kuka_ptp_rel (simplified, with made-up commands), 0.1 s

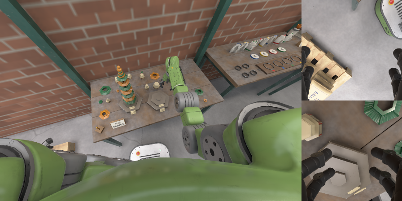R joints 3 17 53 22 144 112 -101, 601 -226 119, 0 -1 -100, -48 -88 1, 61, tips 18 -39 147, 18 38 147, -18 38 147, -18 -38 147. L joints 74 -38 76 78 68 -157 47, 165 506 187, 1 -1 -100, -59 -81 0, 126, tips 18 74 147, 18 -74 147, -18 -74 147, -18 74 147. Torso joints 696. Base. Camera 93 -4 826, 48 -8 -87, -15 -99 0

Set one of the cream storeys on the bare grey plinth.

R: PTP_REL {A1 -0.03, A2 -0.36, A3 0.33, A4 0.22, A5 0.03, A6 0.06, A7 -0.01}
L: PTP_REL {A1 0.14, A2 0.24, A3 -0.12, A4 -0.18, A5 0.03, A6 0.02, A7 -0.13}
SET_base({forward 10.9, left -19.0, turn_left 2.17})
